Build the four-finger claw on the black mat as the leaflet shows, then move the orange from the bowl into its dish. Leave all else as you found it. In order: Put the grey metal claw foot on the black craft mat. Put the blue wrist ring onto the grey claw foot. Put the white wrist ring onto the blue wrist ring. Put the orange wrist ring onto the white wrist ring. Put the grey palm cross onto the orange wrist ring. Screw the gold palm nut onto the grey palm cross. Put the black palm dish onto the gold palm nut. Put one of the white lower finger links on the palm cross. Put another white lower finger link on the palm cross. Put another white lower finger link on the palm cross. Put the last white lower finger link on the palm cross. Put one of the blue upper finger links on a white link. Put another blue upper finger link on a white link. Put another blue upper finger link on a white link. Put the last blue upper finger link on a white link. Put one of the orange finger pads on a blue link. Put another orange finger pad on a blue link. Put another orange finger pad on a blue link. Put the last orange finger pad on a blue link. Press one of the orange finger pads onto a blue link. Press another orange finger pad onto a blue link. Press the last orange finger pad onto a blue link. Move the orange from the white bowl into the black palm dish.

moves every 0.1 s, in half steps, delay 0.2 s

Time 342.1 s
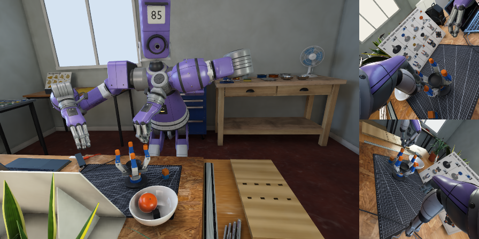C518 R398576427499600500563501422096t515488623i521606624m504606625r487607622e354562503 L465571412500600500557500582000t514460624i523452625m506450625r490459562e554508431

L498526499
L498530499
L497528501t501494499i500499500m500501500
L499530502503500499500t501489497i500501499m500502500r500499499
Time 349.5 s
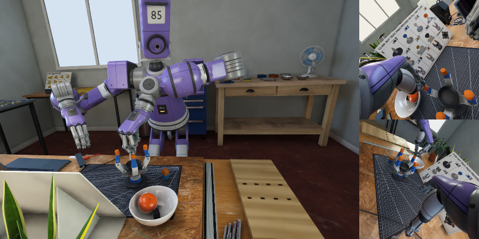C518 R398576427499600500563501422096t515488623i521606624m504606625r487607622e354562503 L457572396500600500557500582000t515458624i524452625m506451625r490459558e545509427

Lt501494498m499503499r500500501
Lm499502499r500500502
hold
Lr500500502
Lt501497499i500499500m501500499
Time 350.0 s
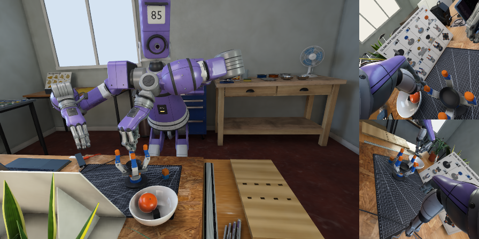C518 R398576427499600500563501422096t515488623i521606624m504606625r487607622e354562503 L457570396500600500557500582000t514459624i523452625m506450625r490458560e545508427

Lt501498499i501498500r500501502
Lm500501500r500501502
Lt501496499r500501502
Lr500500501
Lt500497499
hold
Lt500498499i500497500r500500501
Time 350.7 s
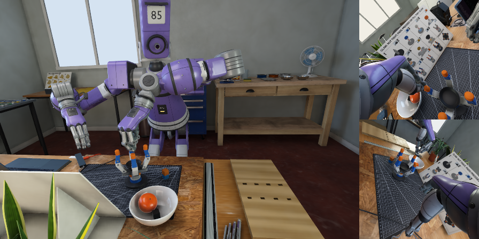C518 R398576427499600500563501422096t515488623i521606624m504606625r487607622e354562503 L457570396500600500557500582000t514459624i524452625m506450625r490459562e545508427

Lt500497499
Li501498500m500501499
Lt501496499r500500499
Li501498500
hold
hold
hold
hold
hold
Lt500497499
hold
hold
hold
hold
hold
hold
hold
hold
hold
hold
hold
hold
hold
hold
hold
hold
hold
hold
hold
hold
hold
hold
hold
hold
hold
hold
hold
hold
hold
hold
hold
Li501497500
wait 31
L506498489t500500499i502494501m500498500
L514496478500496500500t500514501i504482503m501484502r500500502
L524498463500494500500t500529501i502469503m501471502r500501503
L530504450500492500500t500532500i502464500m500470500r500501504
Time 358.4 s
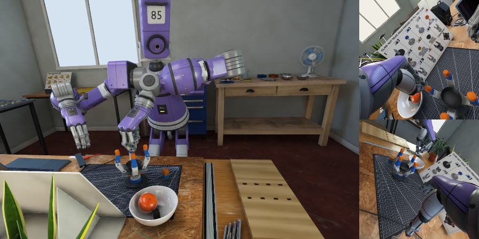C518 R398576427499600500563501422096t515488623i521606624m504606625r487607622e354562503 L458570393500600500556500583000t514462624i525449626m506446625r490459562e546509427

L536518440500490500500i499477498m500478498
L539534434500490500500i498488497e505518498
L537552438500490500500m500496500
L533566445500490500500t501500500i498499499
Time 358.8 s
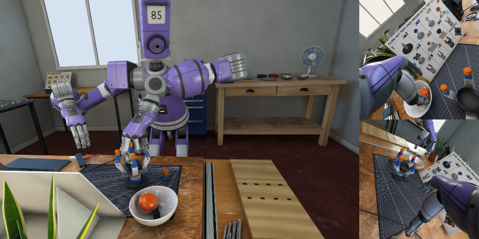C518 R398576427499600500563501422096t515488623i521606624m504606625r487607622e354562503 L465574381500600500550500587063t514493624i526415626m507415625r490460566e548512427

L529566454497492501500
L521558464497494501500
L516544474500496500500
L508526484500498500500
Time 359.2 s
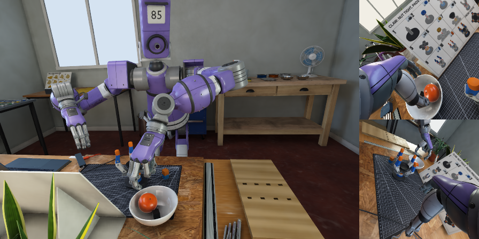C518 R398576427499600500563501422096t515488623i521606624m504606625r487607622e354562503 L471586371500600500545500589064t515493624i524414625m507414626r490460566e548518426

L505512491
hold
hold
hold
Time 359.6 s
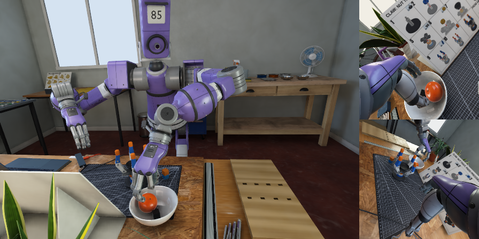C518 R398576427499600500563501422096t515488623i521606624m504606625r487607622e354562503 L473591368500600500544500590064t515493624i524414625m507414626r490460566e547523426

L499502502501502503500m500499500e502496501
L499504502503506506500
L498508504507510513500
L499512506510514516500
L497516505510516516500
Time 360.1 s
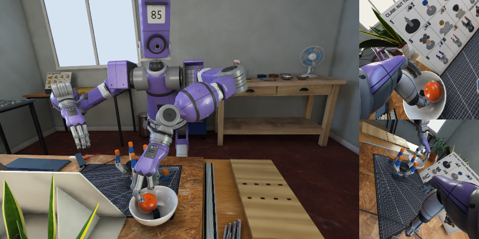C518 R398576427499600500563501422096t515488623i521606624m504606625r487607622e354561504 L472592369495600503548500588064t515493624i524414625m507413626r490460566e549523426

L497520505510514516500
L497528505507510513500
L499536502503506508500
L500536500
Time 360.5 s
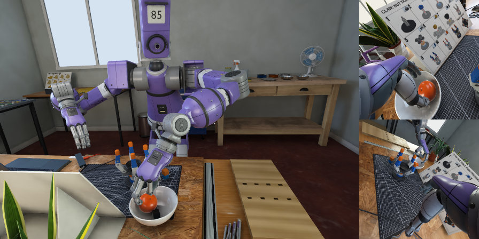C518 R398576427499600500563501422096t515488623i521606624m504606625r487607622e354562504 L471597370485598511557500582064t515493624i524414625m507413626r490460566e551529427

L500534500502502501500
L499524502
L500514500
Le498496499
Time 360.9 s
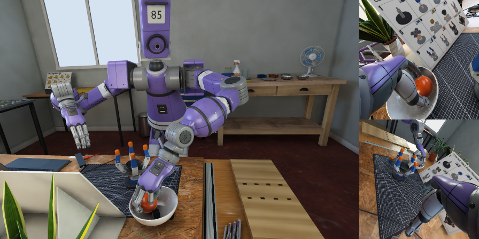C518 R398576427499600500563501422096t515488623i521606624m504606625r487607622e354562504 L471604370483598512558500581064t515493624i524414625m507413626r490460566e550533427

hold
hold
hold
Lt500496500i500503500m500503500
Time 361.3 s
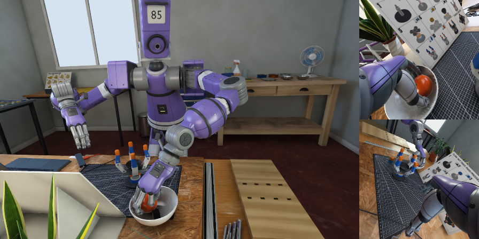C518 R398576427499600500563501422096t515488623i521606624m504606625r487607622e354562503 L471604370483598512558500581064t515493624i524414625m507413626r490460566e550533427

Lt500494500i500505500m500505500
Lt500494500i500505500m500505500
Lt500495500i500505500m500505500
Lt500496500i500505500m500505500
Lt500501500i501500500m500505500
Lt500498500i500501500m500501500
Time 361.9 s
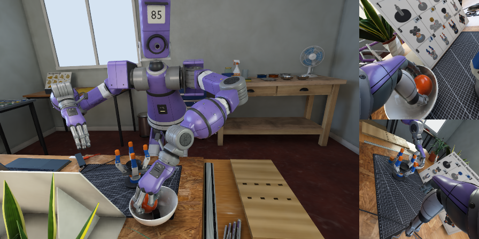C518 R398576427499600500563501422096t515488623i521606624m504606625r487607622e354562503 L471604370483598512558500581053t515487624i524419625m506419626r490460566e550533427

Lt500493500i500502500m500502499r500499498
Lt501488499i499505500m500503499r500500497
Lt501488499m500505499r500500497
Lt501488498i499507499m500507498r500500497
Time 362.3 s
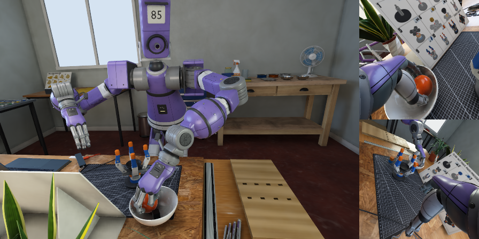C518 R398576427499600500563501422096t515488623i521606624m504606625r487607622e354562503 L471604370483598512558500581051t515486624i524420626m507420625r490460565e550533427

L500496500m500507499r500500497
L500488500r500500497
L500474500t500488499r500500497
L498458499
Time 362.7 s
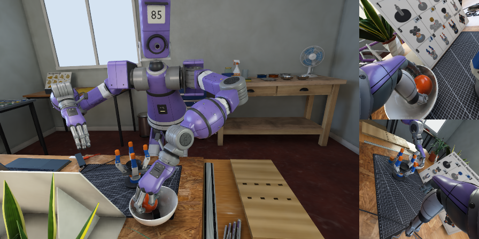C518 R398576427499600500563501422096t515488623i521606624m504606625r487607622e354562503 L471604370483598512558500581049t515485624i524421625m507421625r490460561e550532427

L497440501r500499497
L497430505498498499500
L495424513496498500500e514454507
L489422521494498499500r500499499e513448509
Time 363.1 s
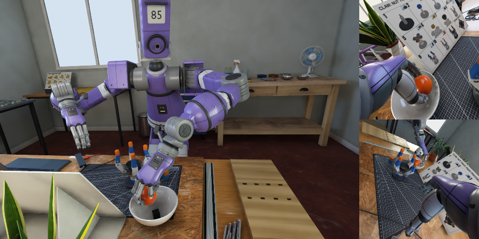C518 R398576427499600500563501422096t515488623i521606624m504606625r487607622e354562503 L471594370483598512558500582048t515485624i524422625m507422625r490459558e552527428

L483420532493496496500
L480424542491496495500
L477430549487496495500r500499499
L471436555485494494500
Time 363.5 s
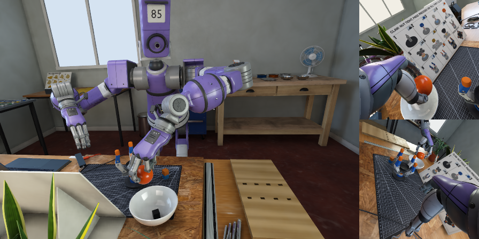C518 R398576427499600500563501422096t515488623i521606624m504606625r487607622e355561504 L469577376485599506556504583048t515485624i524422625m507422625r490458557e555516430

L468450562485492494500e489460503
L466466570483492493500e480464499
L462484577481492493500e471474491
L459496578479490493500
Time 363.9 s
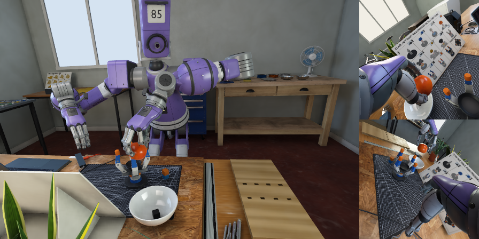C518 R399576427499600500563501422096t515488623i521606624m504606625r487607622e354562503 L463564388489599493552512585048t515485624i524422625m507422625r490457556e553508430

L465510572482492495500
L470512561484494496500
L476512546488494496500
L484510530493496496500
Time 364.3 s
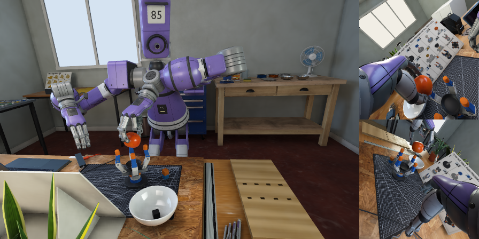C518 R398576427499600500563501422096t515488623i521606624m504606625r487607622e354561503 L455564404493597478547523585048t515485624i524422625m507422625r490457556e543506427

hold
hold
L500500500
hold
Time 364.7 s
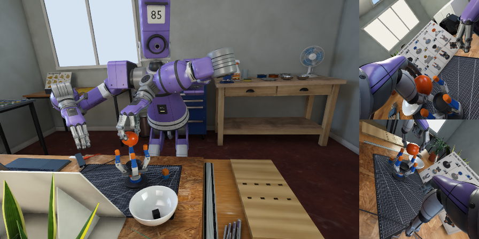C518 R398576427499600500563501422096t515488623i521606624m504606625r487607622e354562503 L453565409496596473545526585048t515485624i524422625m507422625r490457556e538507425

hold
hold
L502504501
L502512501e498502499
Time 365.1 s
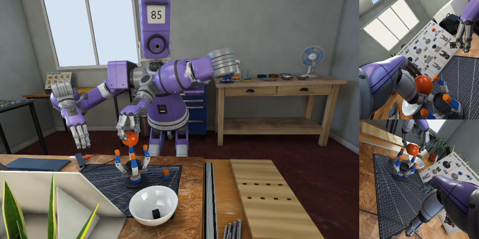C518 R398576427499600500563501422096t515488623i521606624m504606625r487607622e354562503 L453566409496596473545526585048t515485624i524422625m507422625r490457556e538507425

L503526499e495510497
L500536500e499520493
L500544500e493530492
L500544500e493532492
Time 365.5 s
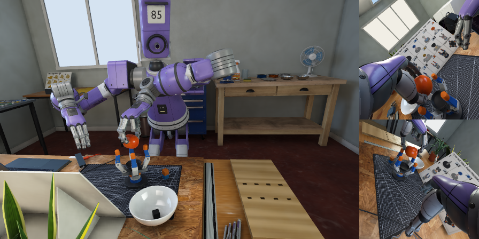C518 R398576427499600500563501422096t515488623i521606624m504606625r487607622e354561504 L453570409496596473545526585048t515485624i524422625m507422625r490457556e537508425

L500546500e493528492
L500546500
L500538500
L500530500
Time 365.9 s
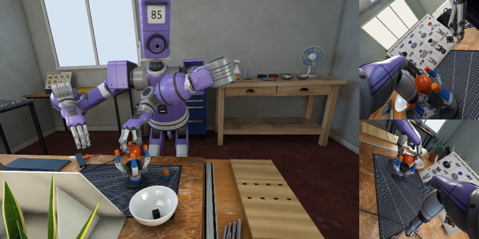C518 R399576427499600500563501422096t515488623i521606624m504606625r487607622e354562503 L453581409496596473545526585048t515485624i524422625m507422625r490457556e535516423

L500522500
L502516501
L500510500
L500506500
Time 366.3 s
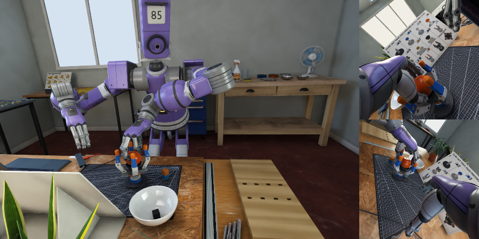C518 R398576427499600500563501422096t515488623i521606624m504606625r487607622e354562503 L453586409496596473545526585048t515485624i524422625m507422625r490457556e535520422

L500504500
hold
hold
Lt501491499i500504500m499504499
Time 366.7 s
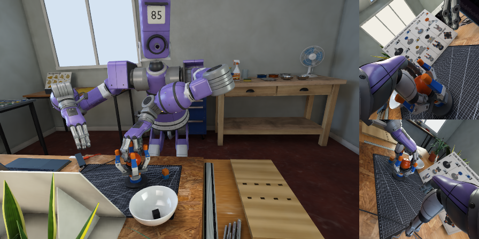C518 R398576427499600500563501422096t515488623i521606624m504606625r487607622e354562503 L453587409496596473545526585048t515485624i524422625m507422625r490457556e535521422

Lt500497500i500501500m500501500
Lt500501500i500499500m500499500
Lt500501500i500499500
Lt500502500i500498500m500498500
Lt500502500i500498500m500498500
Lt500506500i500495500m500494500r500501502
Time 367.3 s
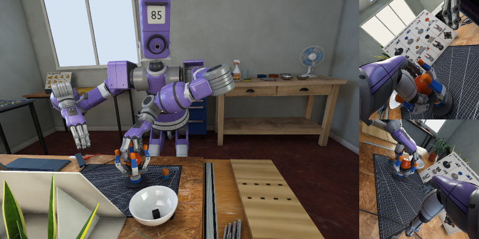C518 R398576427499600500563501422096t515488623i521606624m504606625r487607622e354562503 L453587409496596473545526585052t515487624i524420625m506420626r490457556e535521422

Lt500507500i500494500m500493500r500501505
Lt500505500i500495500r500501505
Lr500501506
Lr500501505
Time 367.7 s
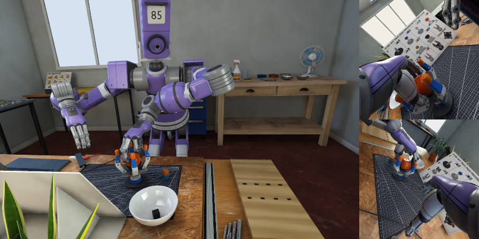C518 R398576427499600500563501422096t515488623i521606624m504606625r487607622e354562503 L453587409496596473545526585062t515492625i524415626m506415626r490458558e535521422

Lr500501504
hold
Lr500500501
Lr500500501
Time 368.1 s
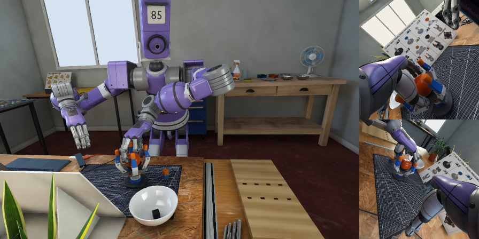C518 R398576427499600500563501422096t515488623i521606624m504606625r487607622e354562503 L453587409496596473545526585067t515494624i524413625m507412626r490460565e535521422

L500498500
L500494500
L500486500
L500478500e504480502
L500468500e503474504
L500456500e507466504
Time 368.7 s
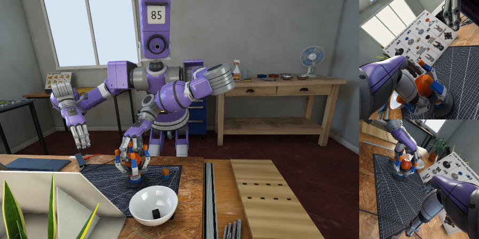C518 R398576427499600500563501422096t515488623i521606624m504606625r487607622e354562503 L453585409496596473545526585067t515494624i524413625m507412626r490460566e535519422

L504448500502500501500e513462509
L509444500e519462512
L521446499505500498500e532460517
L537454499511500497500e549466523
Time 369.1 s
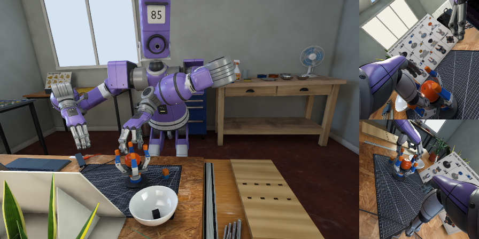C518 R398576427499600500563501422096t515488623i521606624m504606625r487607622e354561504 L453577409496596473545526585067t515494624i524413625m507412626r490460566e537513423

L554462496514500498500e574472532
L567470497519500499500e582478541
L573474498520500497500
L574474496520500497500
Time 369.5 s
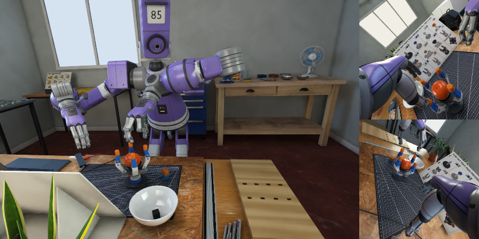C518 R398576427499600500563500422096t515488623i521606624m504606625r487607622e354562504 L463566409497598482546518587067t515494624i524413625m506412626r490460566e552505431

L564476498517500498500
L556480497514500498500
L539488498513500498500
L526492498508500497500
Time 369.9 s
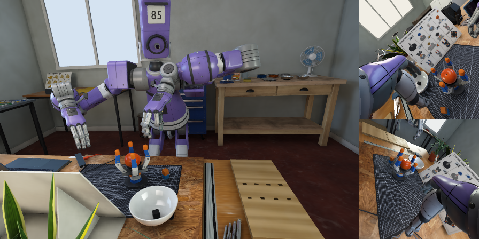C518 R399576427500600500563500422096t515488623i521606624m504606625r487607622e354562503 L478560409499600495546505589067t515494624i524413625m506412626r490460566e567504440

L512496499
hold
hold
hold
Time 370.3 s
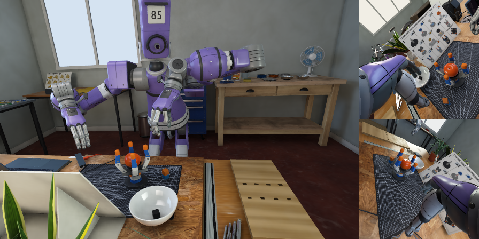C518 R398576427499600500563500422096t515488623i521606624m504606625r487607622e354562503 L483559409500600500546500589067t515494624i524413625m506412626r490460566e570504443

hold
hold
hold
hold
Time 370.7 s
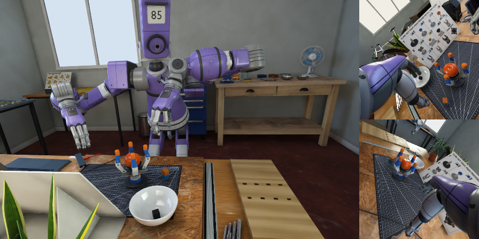C518 R398576427499600500563501422096t515488623i521606624m504606625r487607622e354562503 L483559409500600500546500589067t515494624i524413625m506412626r490460566e570504442

hold
hold
hold
hold
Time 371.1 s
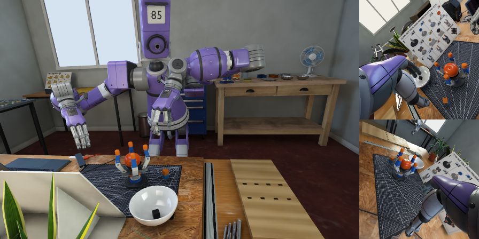C518 R398576427499600500563501422096t515488623i521606624m504606625r487607622e354562503 L483559409500600500546500589067t515494624i524413625m506412626r490460566e570504442

done
